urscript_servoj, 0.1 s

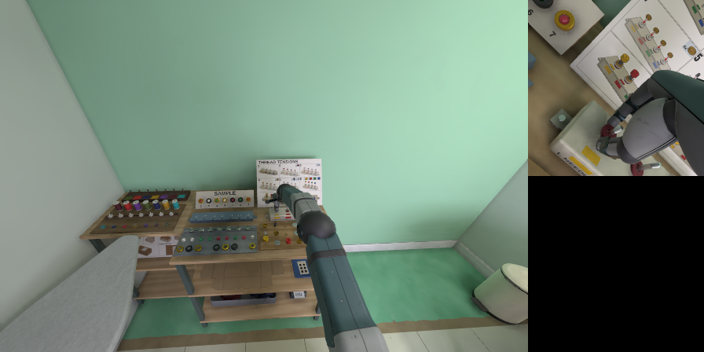R joints -12 64 52 27 0, 812 173 62, 0 0 -100, 98 20 0, 8, tips 15 29 124, 15 61 126, 7 44 64. Torso joints 610. Camera 30 180 764, 85 7 -52, 8 -100 0
servoj([-0.2059, 1.1142, 0.9012, 0.4798, 0.0024])
rq_move(233)
set_thumb([0.015, 0.029, 0.124])
set_index([0.015, 0.061, 0.126])
set_middle([0.007, 0.044, 0.064])
set_torso([0.610])

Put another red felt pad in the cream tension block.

servoj([-0.2060, 1.1234, 0.9024, 0.4681, 0.0024])
rq_move(255)
set_thumb([0.016, 0.038, 0.122])
set_index([0.016, 0.053, 0.123])
set_middle([0.007, 0.044, 0.063])
